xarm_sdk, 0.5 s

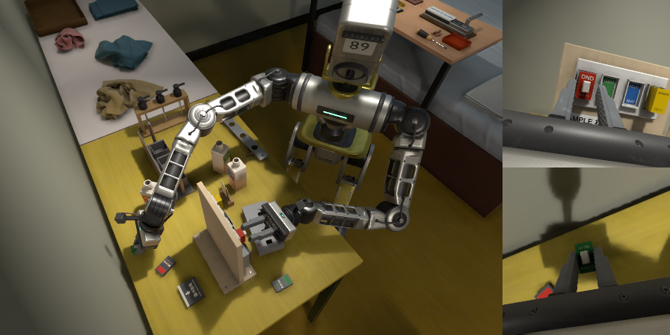R 663 -428 46, 36 -35 -86, -69 -72 1, 23. L 549 -97 210, 78 -53 33, -56 -83 0, 29. Base. Camera 907 72 995, -56 -25 -79, -41 91 0
right.set_servo_cartesian([662.7, -428.0, 45.6, 179.6, -30.2, -43.4])
right.set_gripper_position(176)
left.set_servo_cartesian([549.3, -97.0, 210.0, -0.1, -70.9, 146.2])
left.set_gripper_position(227)
base.move(0.0, 0.0, 0.0)

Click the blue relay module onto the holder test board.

right.set_servo_cartesian([648.7, -420.7, 120.9, 167.8, -29.5, -21.0])
right.set_gripper_position(0)
left.set_servo_cartesian([513.1, -71.1, 199.1, 54.1, -87.6, 87.7])
left.set_gripper_position(400)
base.move(-0.2, 0.2, 0.0)
